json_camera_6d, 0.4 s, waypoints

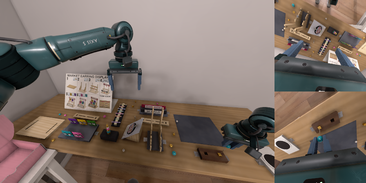R 418 246 421, 7 76 64, -92 -19 33, 18. L -52 -20 419, 0 86 52, -100 2 -3, 110. Base. Camera 538, 0 -86 -52
{"right": {"position": [0.418, 0.246, 0.421], "rotation": [-0.374, 0.618, -0.691, -0.925, -0.193, 0.328], "gripper": 0.018}, "left": {"position": [-0.052, -0.020, 0.419], "rotation": [0.040, 0.516, -0.855, -0.999, 0.021, -0.034], "gripper": 0.110}, "base": [0.000, 0.000, 0.000]}

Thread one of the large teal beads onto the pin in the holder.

{"right": {"position": [0.417, 0.255, 0.425], "rotation": [-0.374, 0.619, -0.691, -0.925, -0.194, 0.328], "gripper": 0.015}, "left": {"position": [-0.052, -0.020, 0.419], "rotation": [0.040, 0.516, -0.855, -0.999, 0.021, -0.034], "gripper": 0.110}, "base": [0.000, 0.000, 0.000]}
